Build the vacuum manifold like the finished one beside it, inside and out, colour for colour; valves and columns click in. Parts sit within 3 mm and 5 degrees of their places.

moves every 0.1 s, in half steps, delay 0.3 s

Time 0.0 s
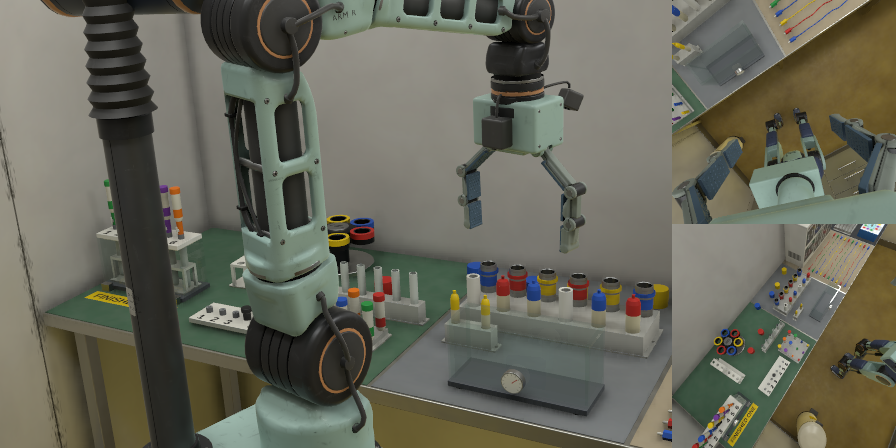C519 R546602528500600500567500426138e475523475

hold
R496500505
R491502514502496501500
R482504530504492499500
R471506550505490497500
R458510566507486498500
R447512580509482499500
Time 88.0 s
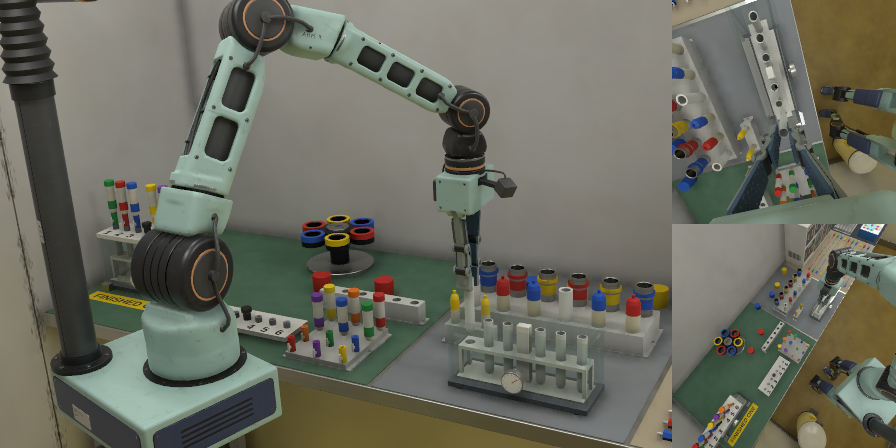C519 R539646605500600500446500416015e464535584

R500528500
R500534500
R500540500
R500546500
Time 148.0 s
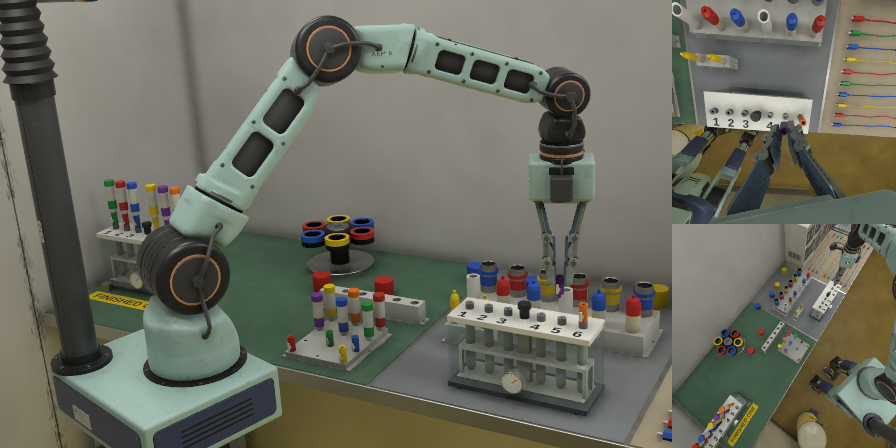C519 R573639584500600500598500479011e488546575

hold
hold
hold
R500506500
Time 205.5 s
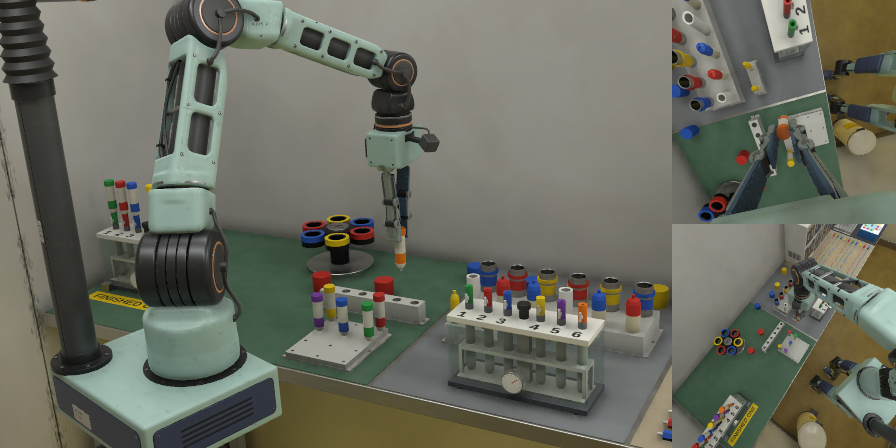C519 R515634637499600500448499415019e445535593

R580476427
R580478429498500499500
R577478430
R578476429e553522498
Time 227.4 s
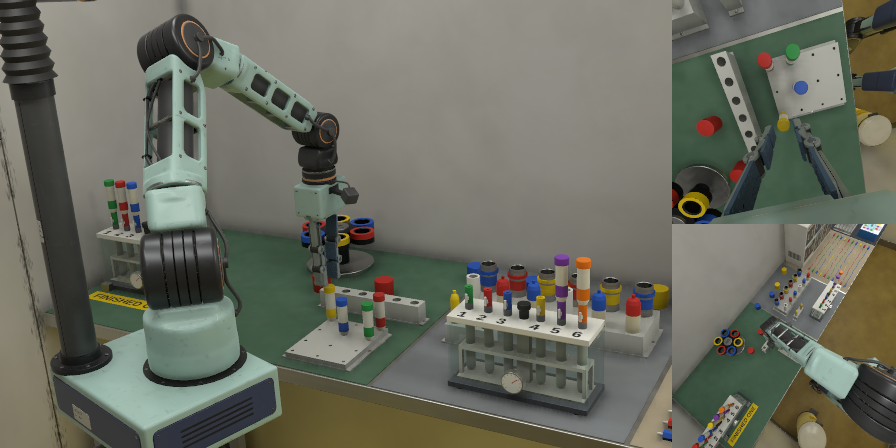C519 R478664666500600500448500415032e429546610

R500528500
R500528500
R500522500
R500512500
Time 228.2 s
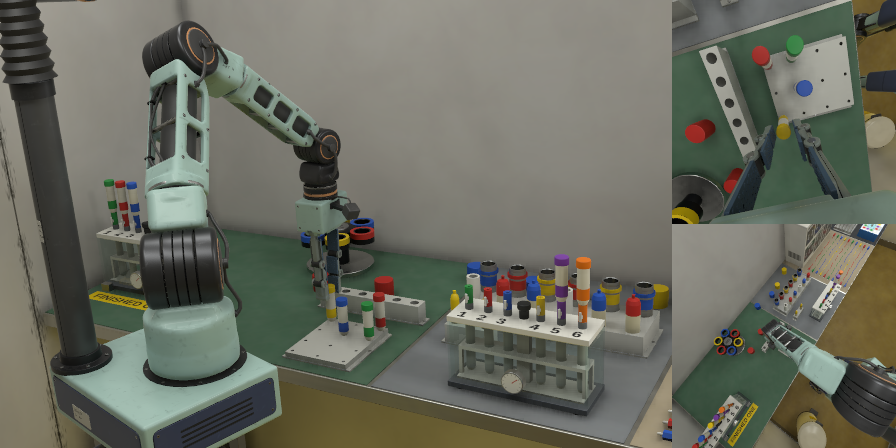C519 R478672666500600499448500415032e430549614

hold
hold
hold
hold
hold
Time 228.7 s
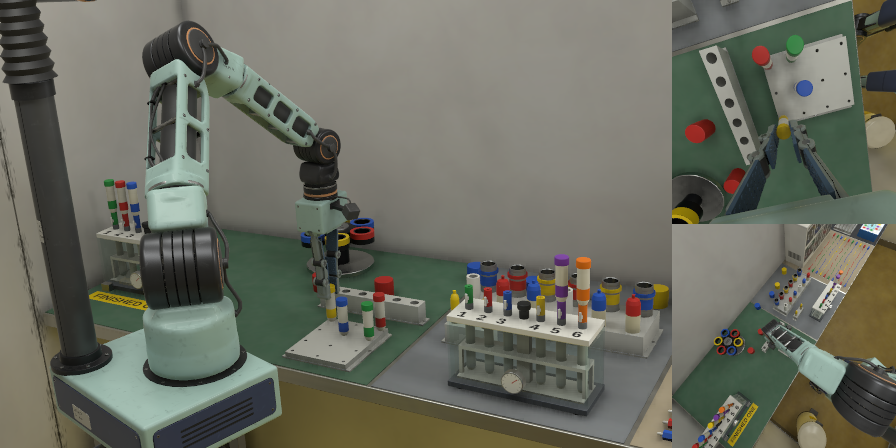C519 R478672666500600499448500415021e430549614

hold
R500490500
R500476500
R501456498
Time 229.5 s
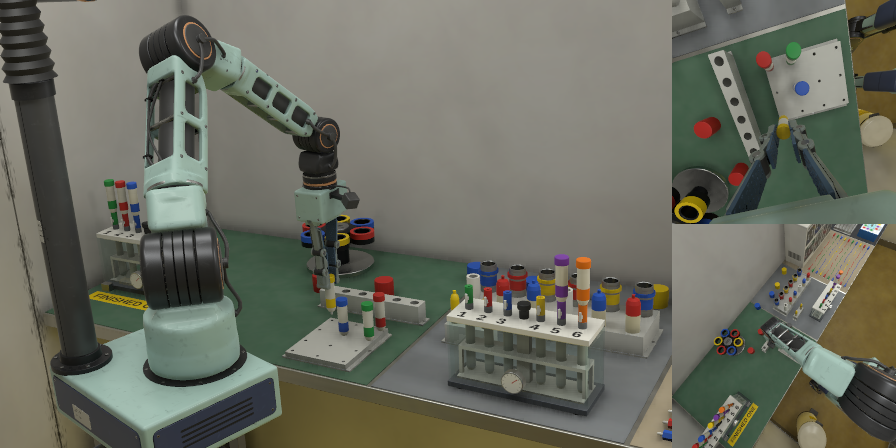C519 R478664666500600500448500415020e430547611

R551432453
R565450441
R574462434e525484474
R577470430
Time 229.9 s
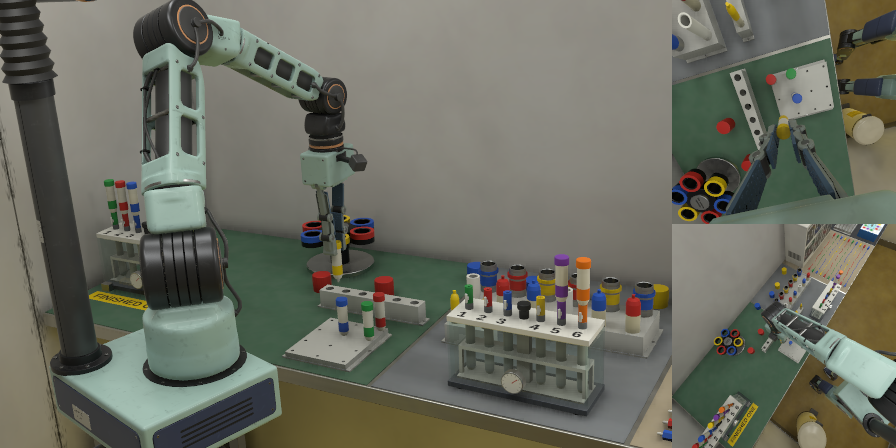C519 R484646660500600500448500415020e431539602

R575474432
R575474430
R577474430
R577474430
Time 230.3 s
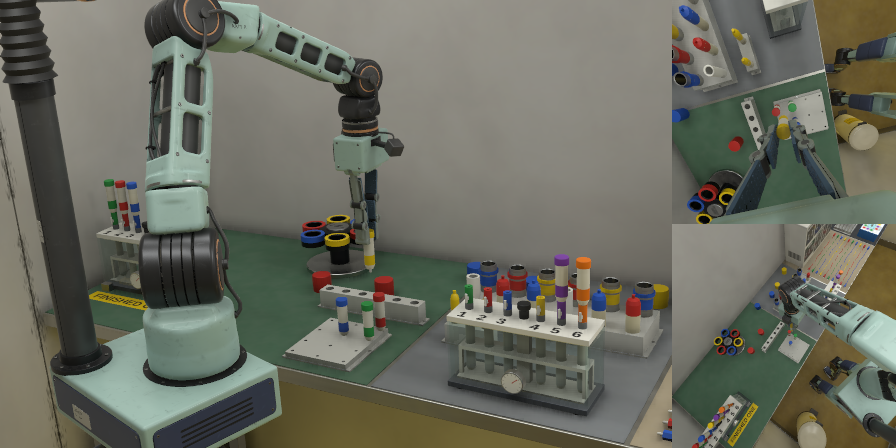C519 R501637646500600500448500415020e437535595

R577474432500502500500
R577474432
R577474430
R575474432e537510502
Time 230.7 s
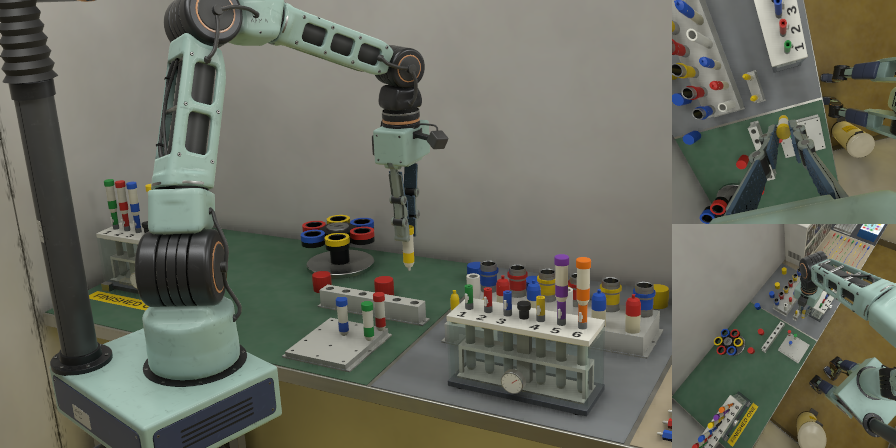C519 R518632631500600500448500415020e444533591

R577474432
R577474430
R577474430
R575474432
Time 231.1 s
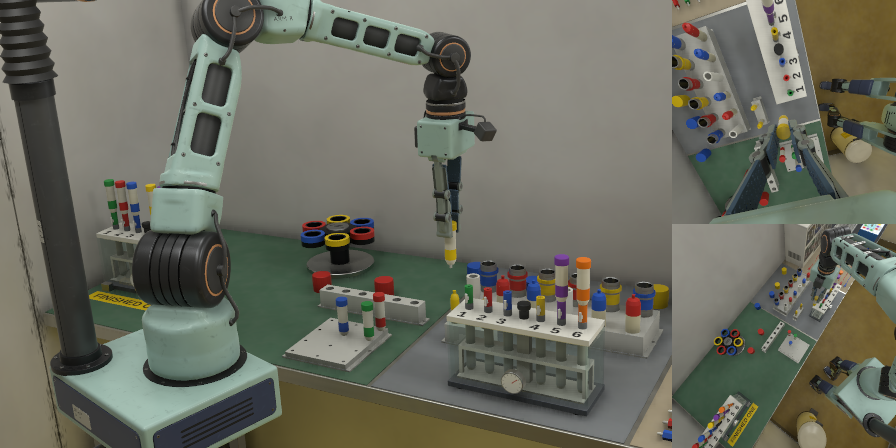C519 R535626615500600500447500415020e453534589

R574474434
R568482440
R556494449
R541514463
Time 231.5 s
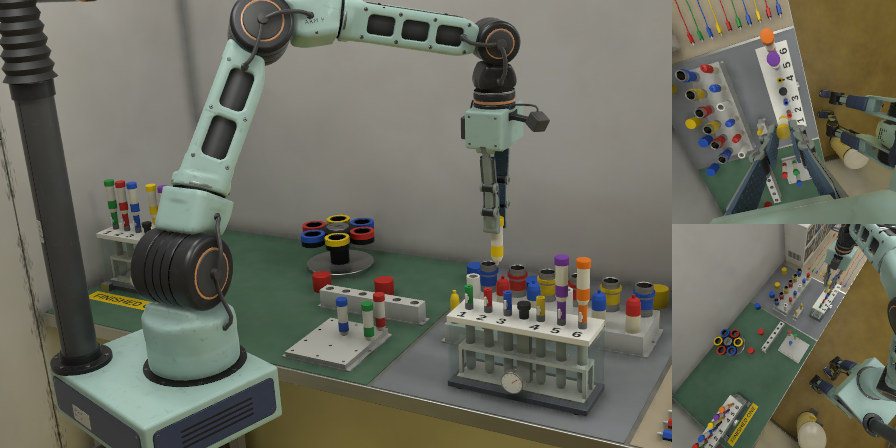C519 R552620600499600500447499415020e465538588

R529530476
R514538488
R504536495
R501522498
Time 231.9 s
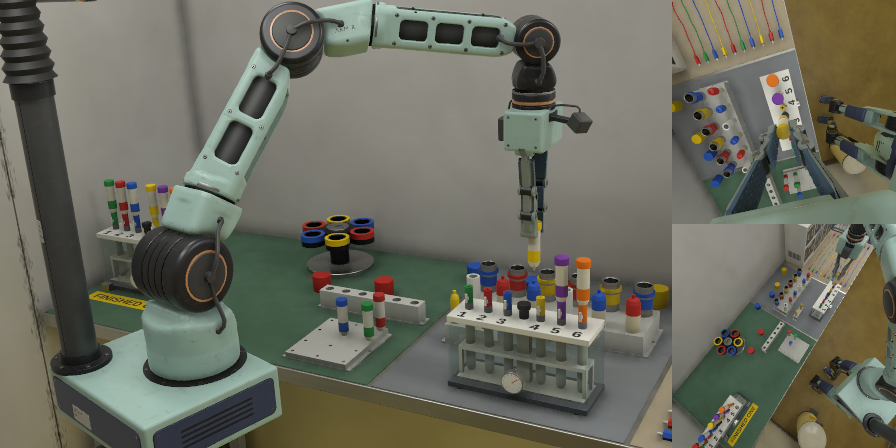C519 R564620590499600500447499415020e476543586

R500508500
hold
hold
R500500500
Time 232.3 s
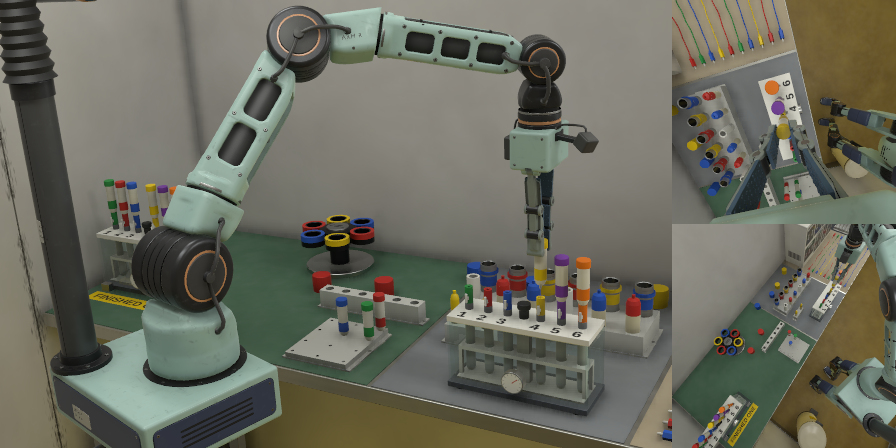C519 R565627589500600499447500415020e478544587

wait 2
R500506500
R500512500
R499516502e499504510
R499516502501502498500e499504510
R500516500
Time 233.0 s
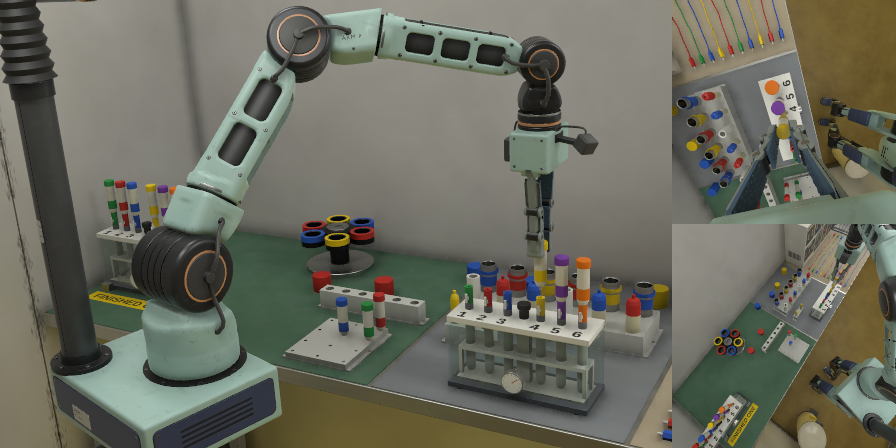C519 R565627589500600499447500415020e478544587

R501518498
R500520500
R499522502
R499532502
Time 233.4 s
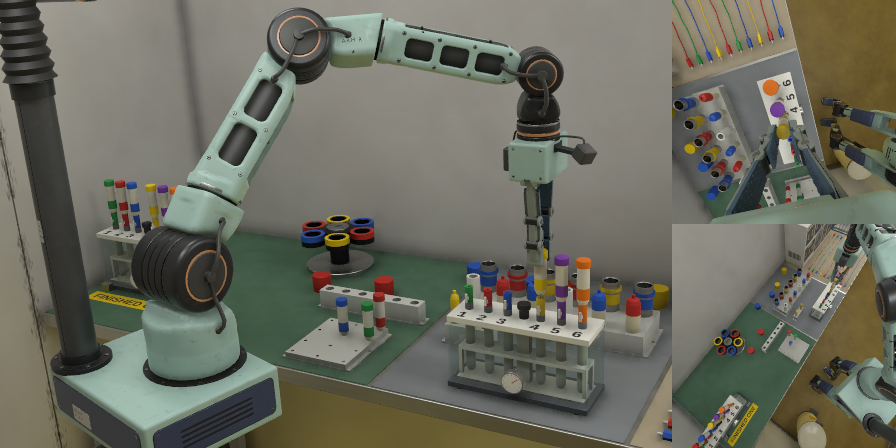C519 R565631589501600500447500416020e478545589

R501540503
R501544503
R499546502
R499546502
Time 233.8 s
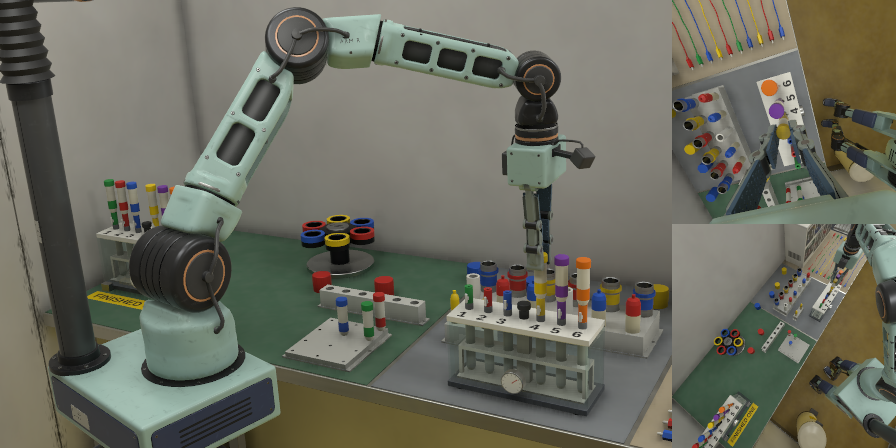C519 R565632589502600500447501416020e478545589

hold
hold
hold
R499524502
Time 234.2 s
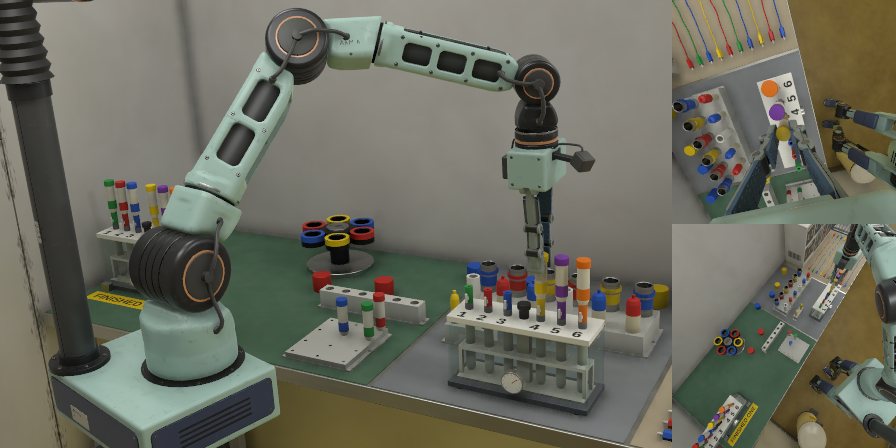C519 R565634589503600500447501416020e478546589

R499512502
R497502501
R497494501
R497492501
R500492500499500502500
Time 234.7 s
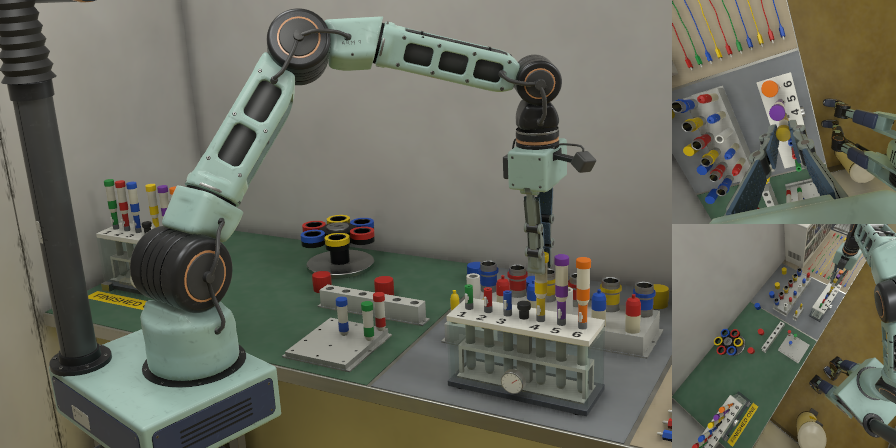C519 R566634589502600500446501416019e478546589

hold
hold
hold
R500502500
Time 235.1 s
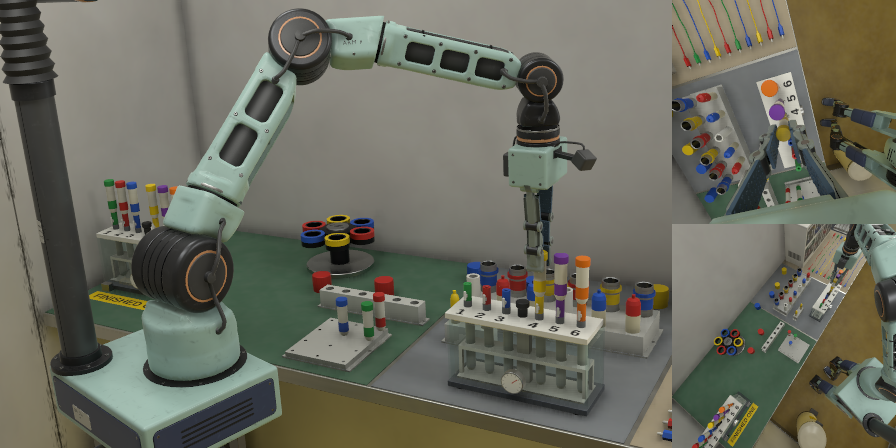C519 R565633589500600499447500416019e479546589

R500506500500500500513
hold
hold
hold
hold
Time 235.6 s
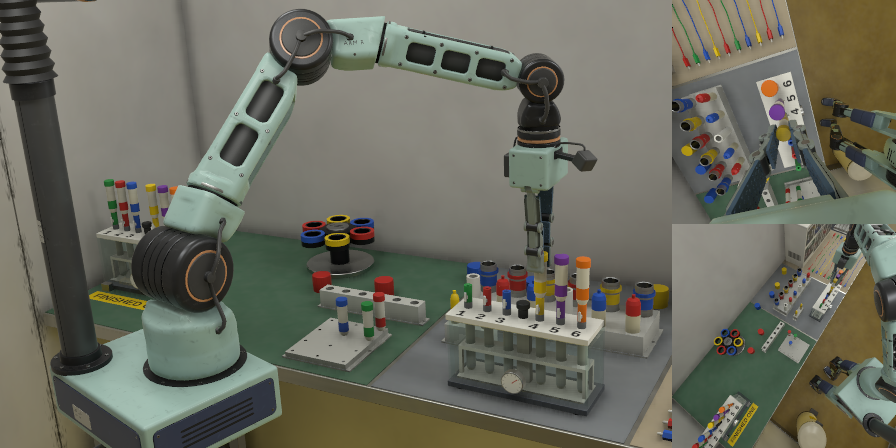C519 R565634589501600499446500416023e479546589

hold
R500492500
R500480500
R500460500
R497446503
R489452509
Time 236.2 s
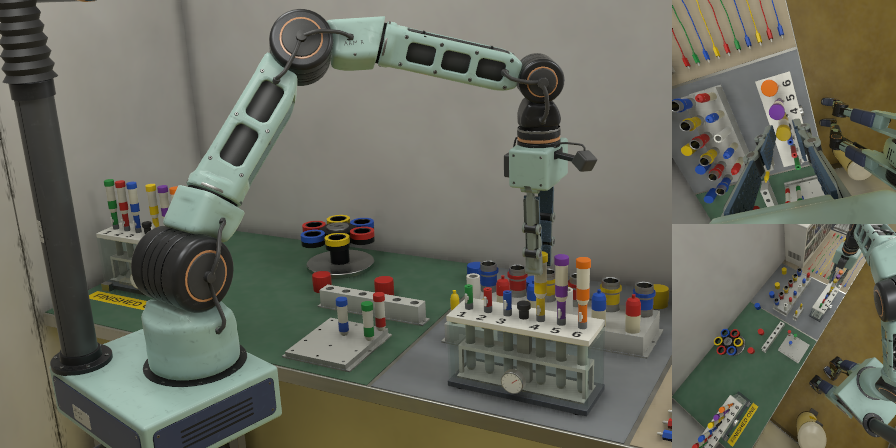C519 R565633589500600499447499415032e479546589

R478468516
R464492528
R448510538
R433522550500498500500e445478514
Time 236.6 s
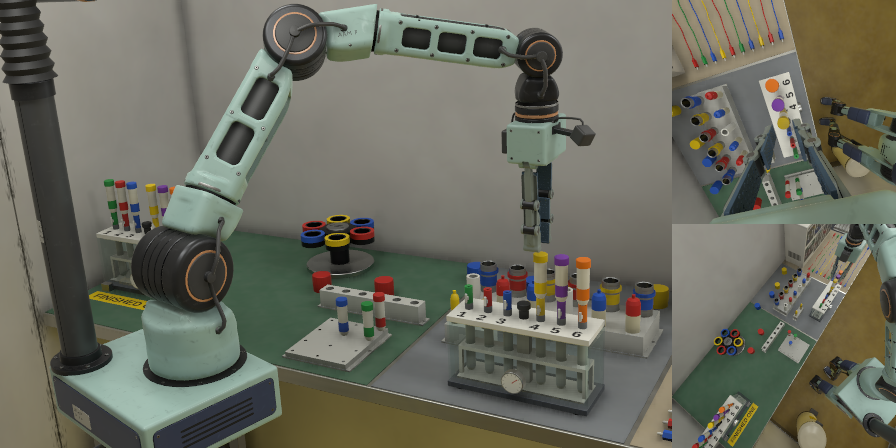C519 R564623590501600499447500416032e476543587

R425530558
R421532561
R419532562
R419532562
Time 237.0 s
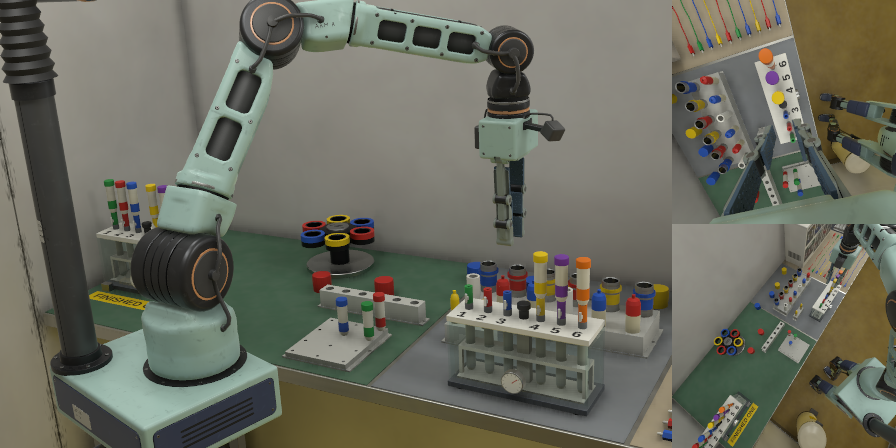C519 R553624598501600499447500415032e467539588

R419534562
R420534560
R420532558
R422530559
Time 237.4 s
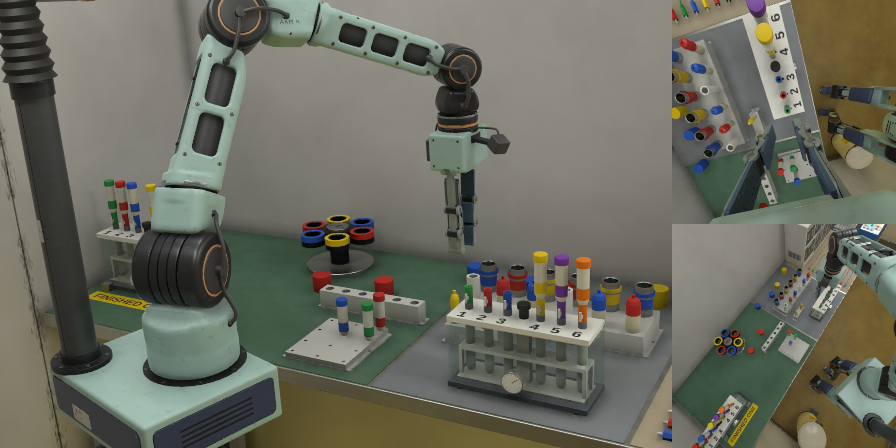C519 R535631611501600499447500415032e454534589

R421532563501498503500e463502511
R419532562
R420532560
R422530559
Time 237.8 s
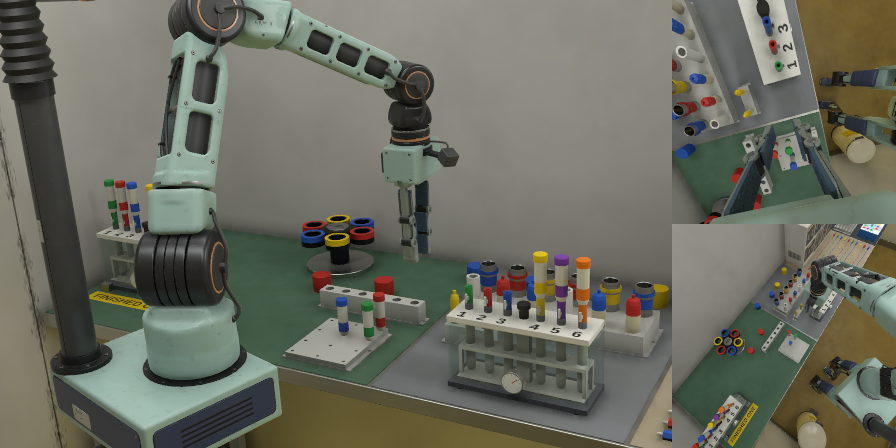C519 R517638624501600499447500415032e445532589

R424532559
R430536555
R437542547
R456552532
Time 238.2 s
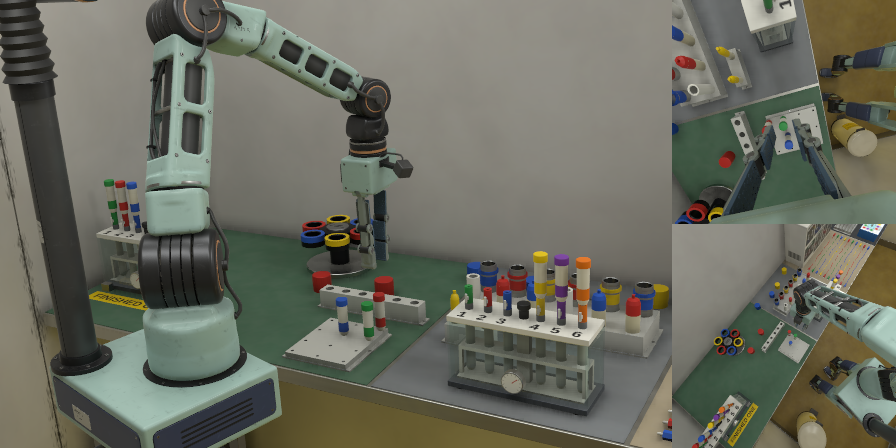C519 R499645638500600500448500415032e437533592

R472560520
R488552511
R497538503
R500522500
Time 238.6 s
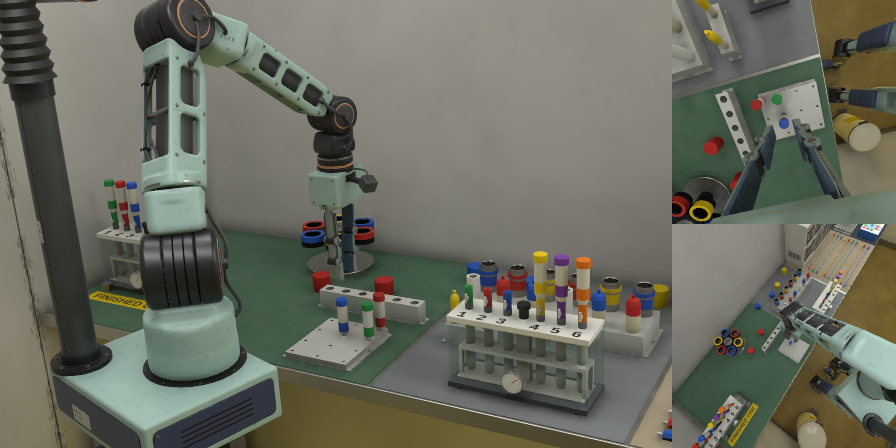C519 R486655648500600499448500415032e433536597

hold
hold
hold
hold
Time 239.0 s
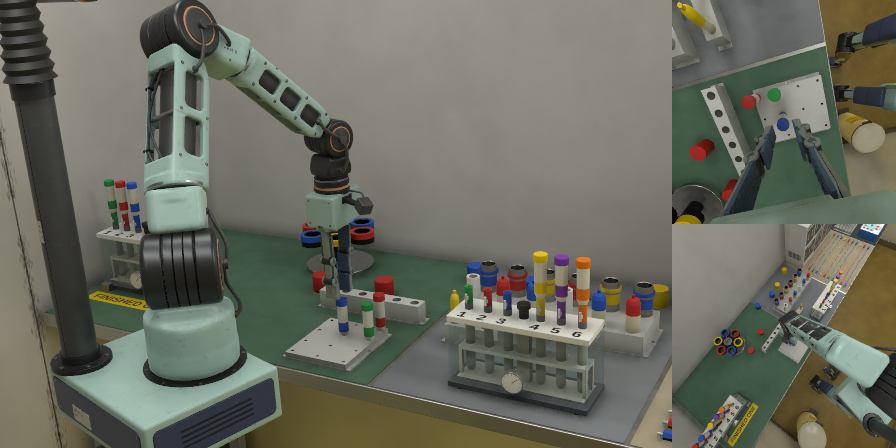C519 R484664649500600500448500415032e433540602

R500506500
R500512500
R502520501
R502526501
R500526500
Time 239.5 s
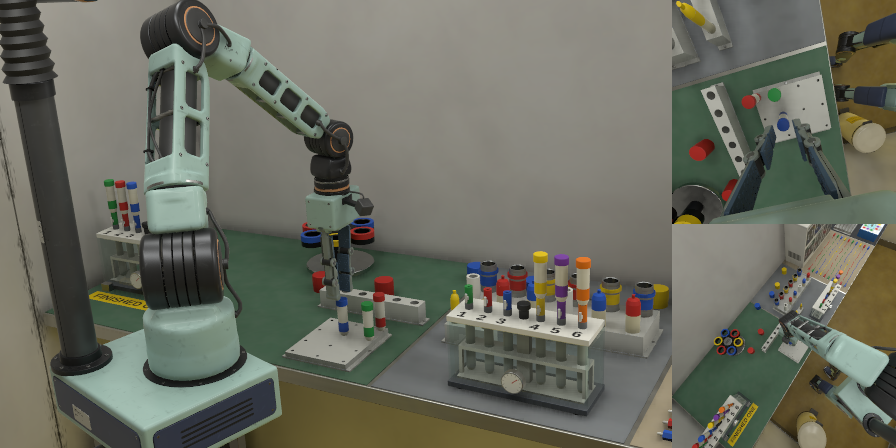C519 R484665649500600500448500415032e433540602

R500522500
R500512500
R500504500
hold
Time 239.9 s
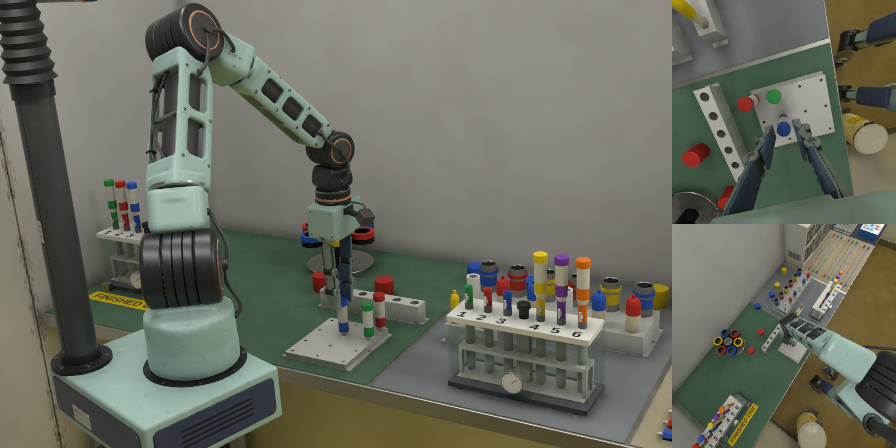C519 R484670649500600500448500415032e434542605

R500500500500500500468
hold
hold
hold
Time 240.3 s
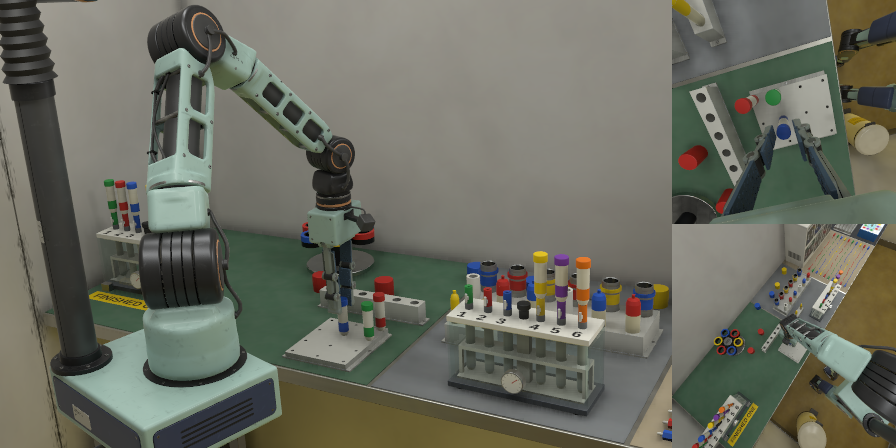C519 R484671649500600500448500415032e435543606

hold
hold
hold
hold
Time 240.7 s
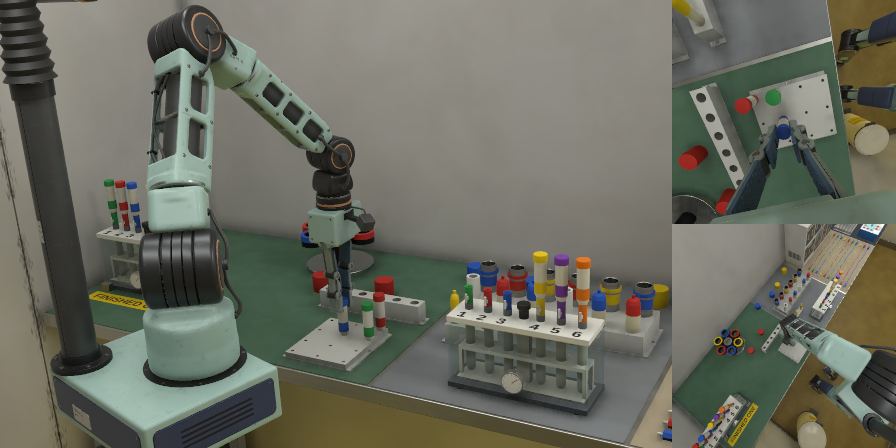C519 R484671649500600500448500415020e435543606

R500492500
R500478500e489494494
R500458500
R501440498
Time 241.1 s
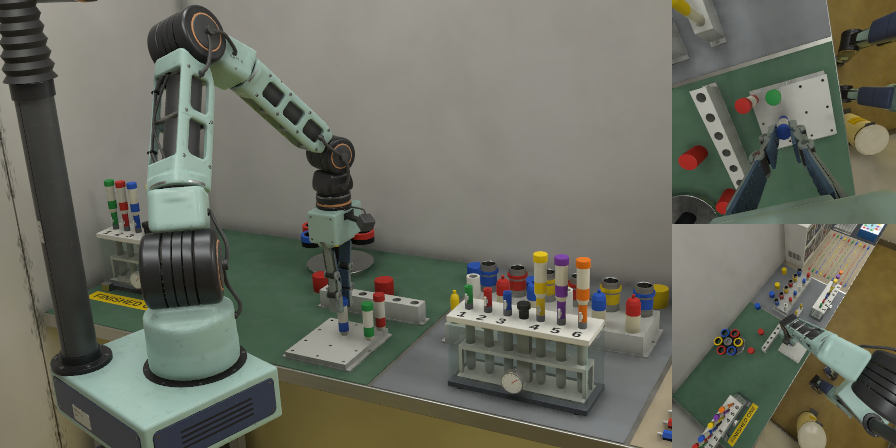C519 R484671649500600500448500415020e435543606

R506424494
R516410488
R531410476
R545418464
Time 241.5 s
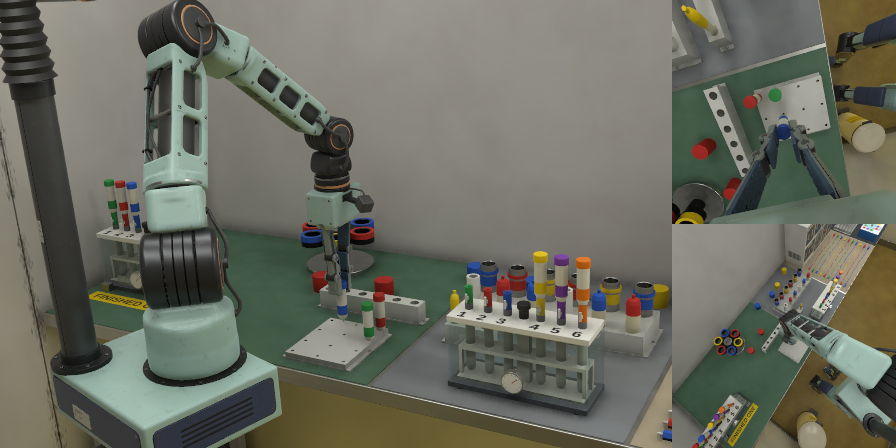C519 R484661649500600500448500415020e432539602

R559434454
R568448446
R574464442
R577472439
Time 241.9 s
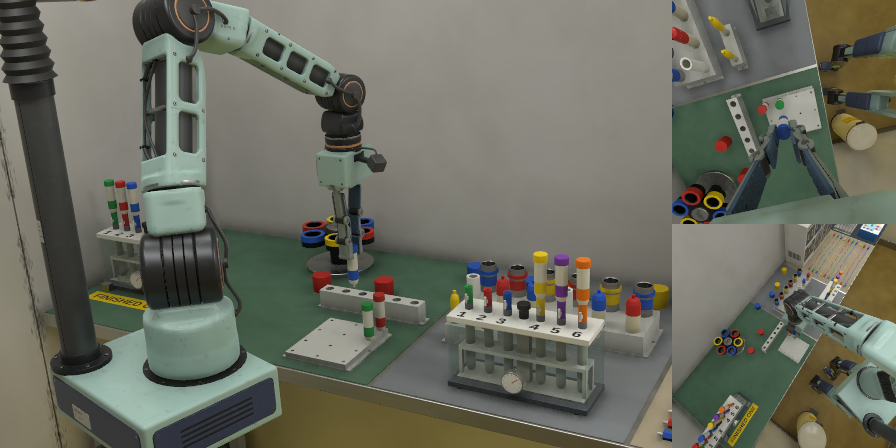C519 R492641643500600500448500415020e434533591

R579476439
R579474439
R579474439e529508507
R579476439
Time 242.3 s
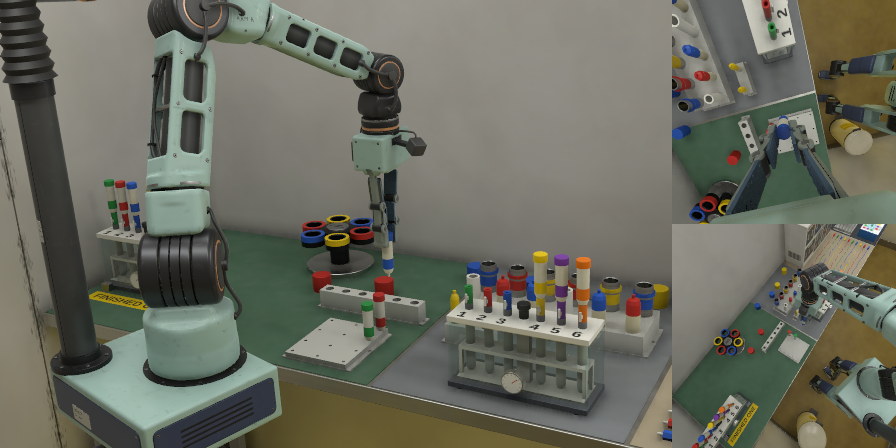C519 R509633630499600500448500415020e440530586

R579476439
R579476439
R579474439
R576474441
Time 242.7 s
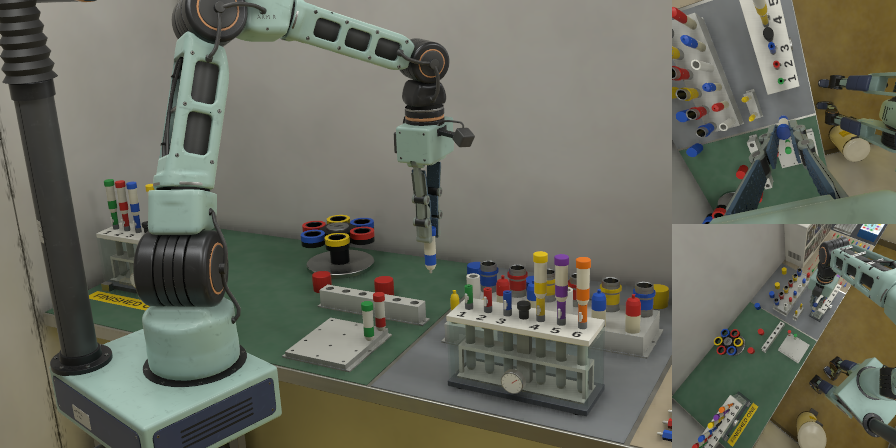C519 R527628617499600500448500415020e447532587

R568478446
R559486454
R545498466
R531514476
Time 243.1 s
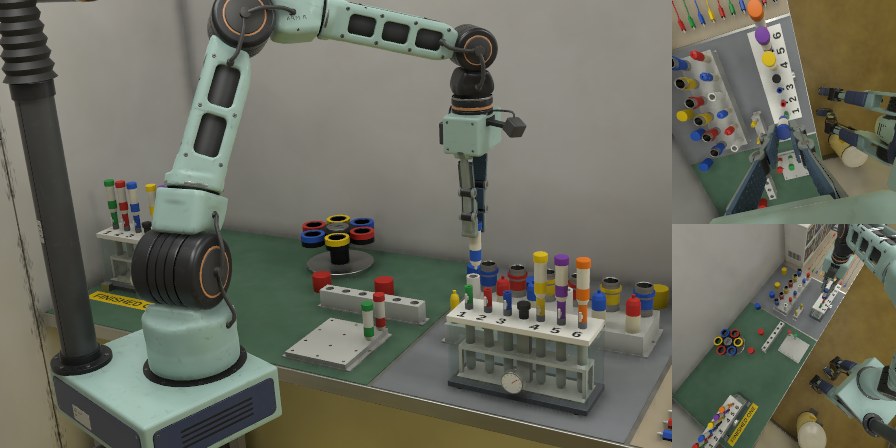C519 R544622603499600500448499415020e458535587

R516526488
R506530496
R501520498
R500506500
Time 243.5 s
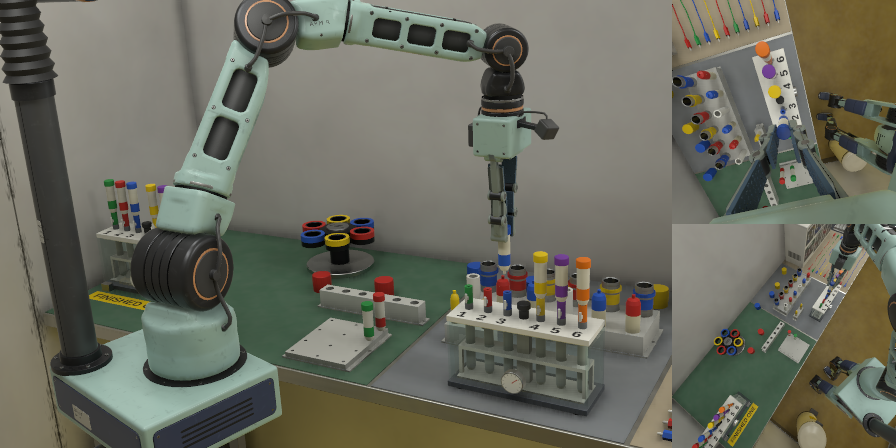C519 R553623596499600500448499415020e467538588

hold
R500500500
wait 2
R500506500500502500500
R500512500
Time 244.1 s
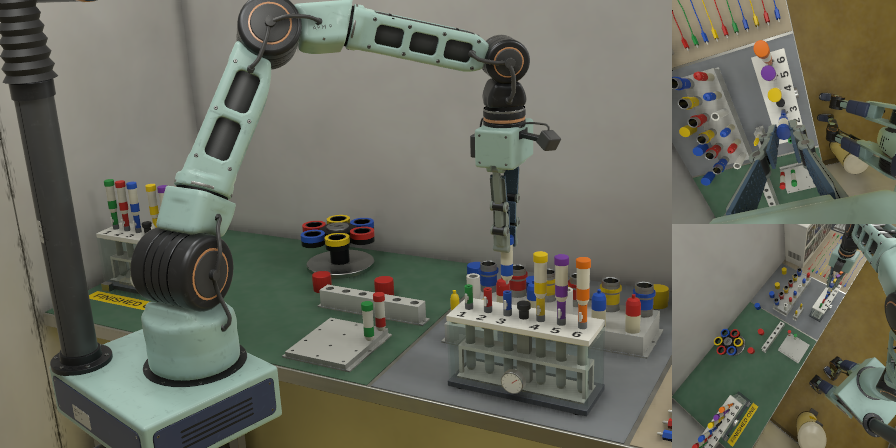C519 R553627596500600499448499415020e468539589

R500516500
R500518500
R500518500
R502518501
R500520500
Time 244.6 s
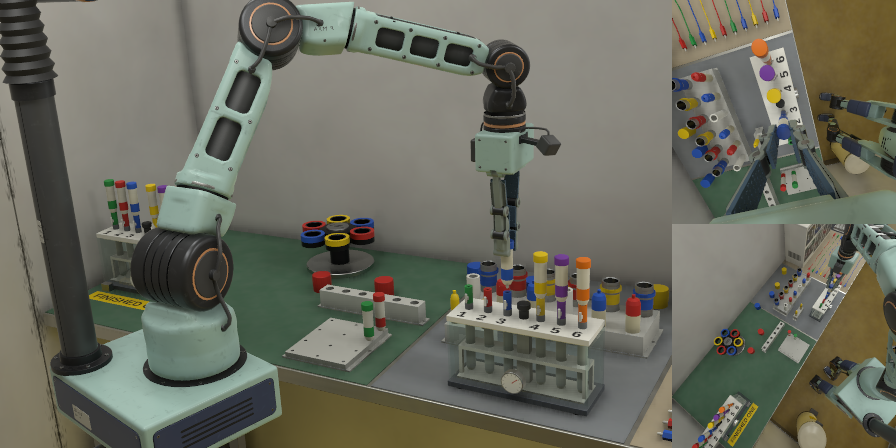C519 R553629596500600499447499415020e468540589

R500524500
R500532500e504510514
R502540501
R501544503
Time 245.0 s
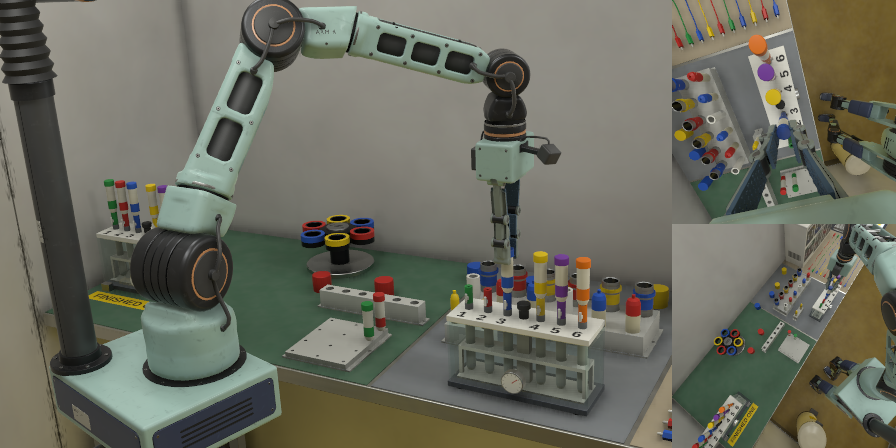C519 R553632596500600500447500415020e469540590

R499546502
R499544502
hold
hold
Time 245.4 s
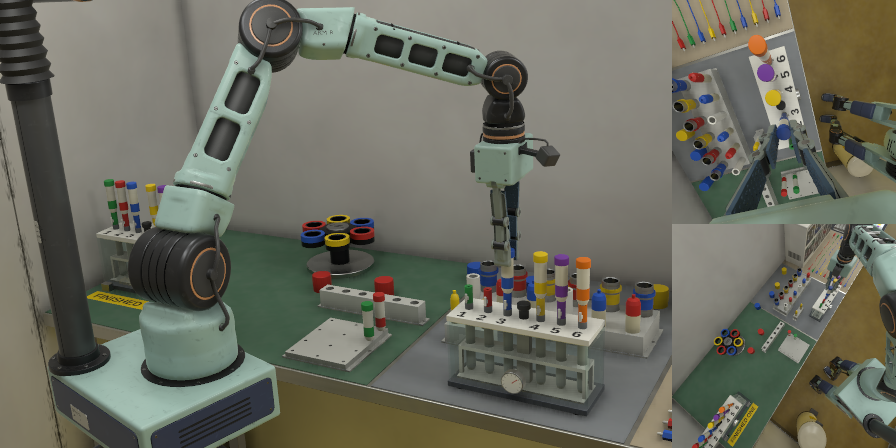C519 R554633596501600500447501415020e469541591

hold
R497524501
R497512501
R497502501
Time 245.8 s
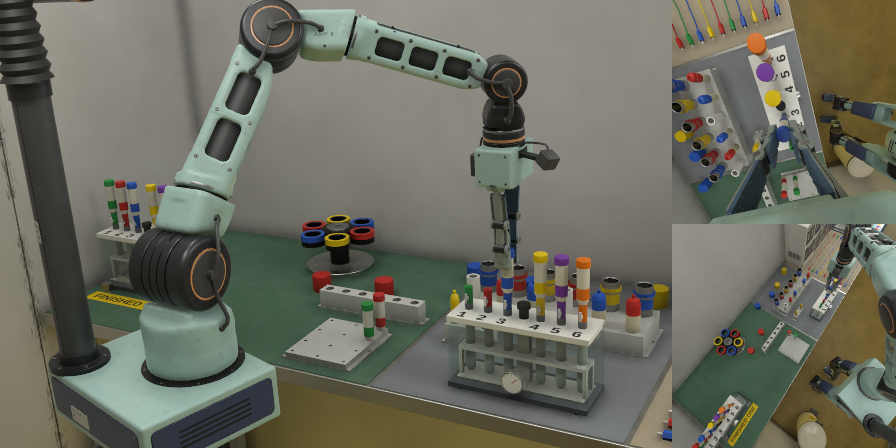C519 R554634596501600500447501415019e469541591

R498494499
R498492499
hold
R502496501
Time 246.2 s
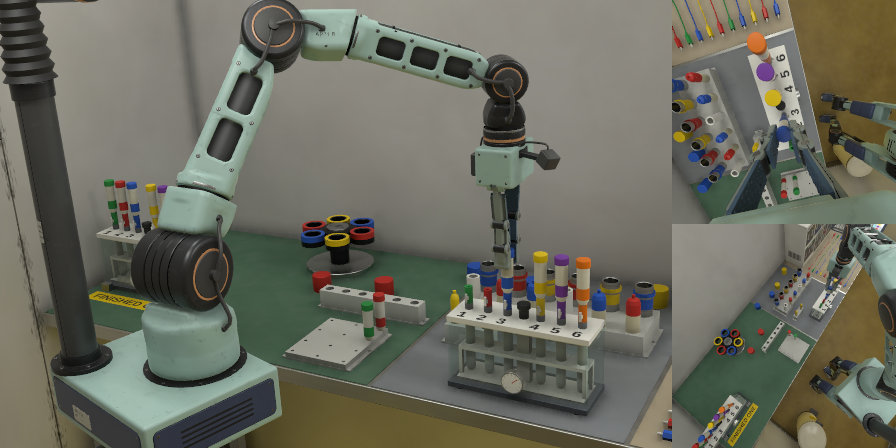C519 R554634596501600500447500415019e468541591

hold
hold
hold
R500502500
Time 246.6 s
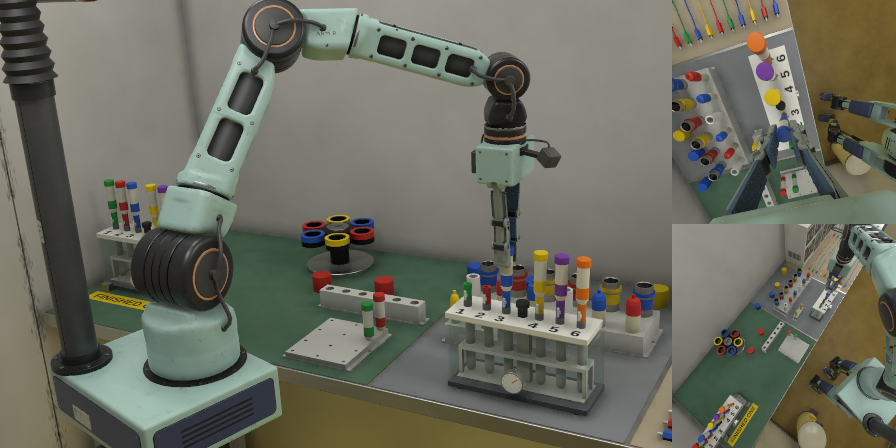C519 R554633596500600500447499415019e469541590

R500506500500500500513
hold
R500502500
hold
hold
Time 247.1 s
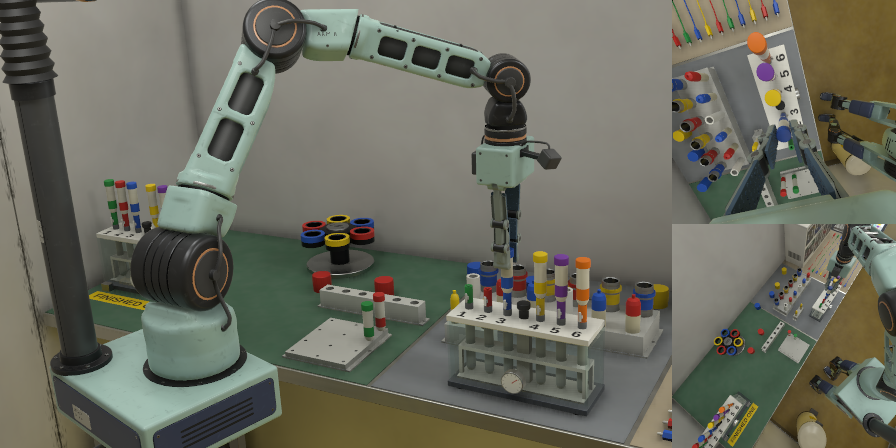C519 R554634596500600500447499415027e469541591

hold
R500490500
R500478500
R498460499
R496450501
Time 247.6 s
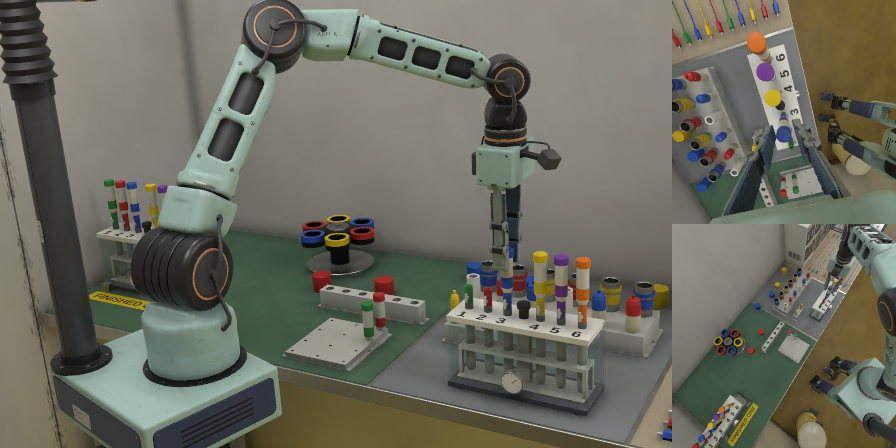C519 R554634596500600500447499415032e469541591

R491452510
R483468520
R470492534
R457512547
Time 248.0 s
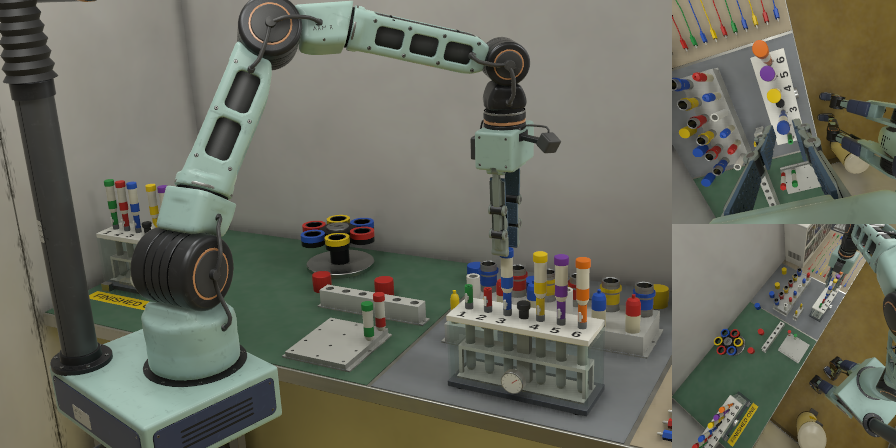C519 R553626596500600500447500415032e467539589

R447528559
R438534568
R434536573e458496520
R434538573
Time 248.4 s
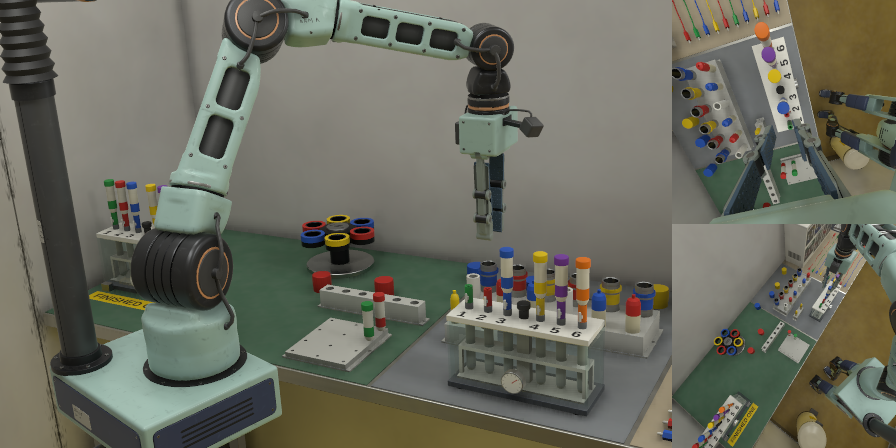C519 R548622602500600500447500415032e462537589

R435538571
R435536571500498500500
R432536575
R432538575
